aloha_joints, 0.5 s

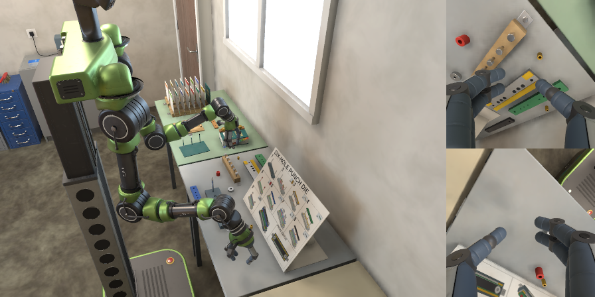R joints 33 -12 119 -8 -67 -167, 384 -431 892, 0 0 -100, -71 70 0, 38, tips 0 -28 146, 12 27 147, -12 27 147. L joints 1 10 102 -12 -78 -139, 584 217 937, 6 -24 -97, 78 61 -10, 41, tips 0 29 145, 12 -29 147, -12 -29 147. Torso joints 688. Base. Camera 104 -1169 1935, 24 78 -57, 95 -30 -2
[0.014, 0.174, 1.784, -0.208, -1.362, -2.421, 0.32, 0.000, 0.029, 0.145, 0.012, -0.029, 0.147, -0.012, -0.029, 0.147, 0.569, -0.209, 2.069, -0.144, -1.174, -2.918, 0.30, 0.000, -0.028, 0.146, 0.012, 0.027, 0.147, -0.012, 0.027, 0.147, 0.688, 0.000, 0.000, 0.000]

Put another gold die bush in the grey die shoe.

[-0.054, 0.245, 1.481, -0.357, -1.121, -2.563, 0.30, 0.000, 0.028, 0.146, 0.012, -0.027, 0.147, -0.012, -0.027, 0.147, 0.569, -0.210, 2.070, -0.143, -1.174, -2.919, 0.30, 0.000, -0.029, 0.146, 0.012, 0.027, 0.147, -0.012, 0.027, 0.146, 0.688, 0.000, 0.000, 0.000]
